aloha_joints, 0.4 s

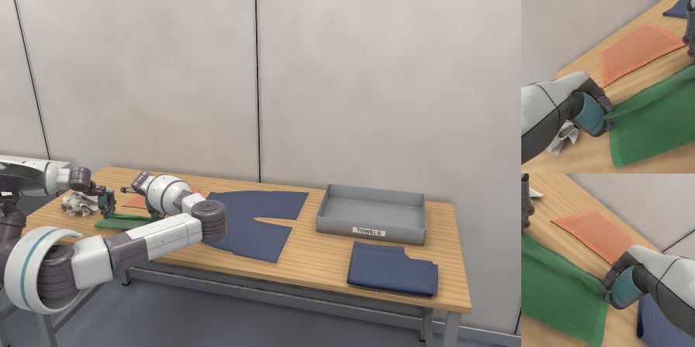R joints 128 42 -91 106 56 -70 64, 824 -86 829, 1 0 -100, 99 11 1, 10, tips 22 43 152, 30 74 154, 6 73 154. L joints -46 132 80 112 55 -73 79, 797 154 829, 2 -1 -100, -99 -11 -2, 17, tips 21 -39 153, 30 -76 155, 6 -76 154. Torso joints 251. Base. Camera -722 -1092 1799, 87 29 -40, 31 -95 -2
[-0.794, 2.306, 1.401, 1.962, 0.963, -1.271, 1.370, 0.14, 0.021, -0.039, 0.153, 0.030, -0.076, 0.155, 0.006, -0.076, 0.154, 2.226, 0.728, -1.587, 1.853, 0.985, -1.228, 1.122, 0.08, 0.022, 0.043, 0.152, 0.030, 0.074, 0.154, 0.006, 0.073, 0.154, 0.251, 0.000, 0.000, 0.000]

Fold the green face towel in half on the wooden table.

[-0.794, 2.311, 1.398, 1.946, 0.965, -1.262, 1.363, 0.20, 0.021, -0.035, 0.153, 0.030, -0.079, 0.155, 0.006, -0.080, 0.154, 2.222, 0.721, -1.587, 1.838, 0.984, -1.223, 1.115, 0.23, 0.021, 0.030, 0.154, 0.030, 0.078, 0.154, 0.006, 0.079, 0.154, 0.251, 0.000, 0.000, 0.000]
